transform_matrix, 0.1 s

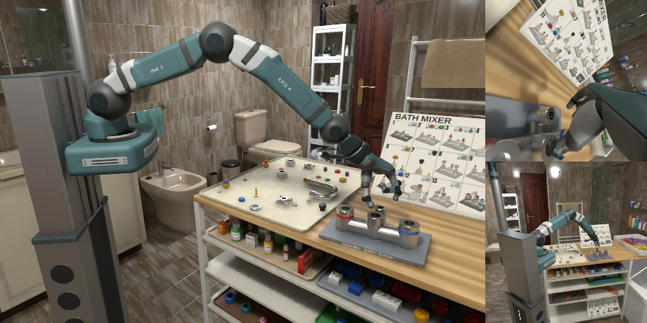R 774 -175 978, 11 -36 -93, 98 21 4, 41, tips 15 7 121, 15 82 117, 6 43 75. Base. Camera 357 -923 1359, 6 95 -31, 100 -8 -4
matrix: -0.179 0.977 0.114 0.774 0.910 0.208 -0.359 -0.175 -0.375 0.039 -0.926 0.978; gripper: 0.041; thumb: 0.015 0.007 0.121; index: 0.015 0.082 0.117; middle: 0.006 0.043 0.075
base: 0.000 0.000 0.000

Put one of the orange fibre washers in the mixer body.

matrix: -0.171 0.979 0.110 0.757 0.935 0.196 -0.295 -0.121 -0.310 0.052 -0.949 0.978; gripper: 0.028; thumb: 0.016 0.016 0.107; index: 0.016 0.073 0.107
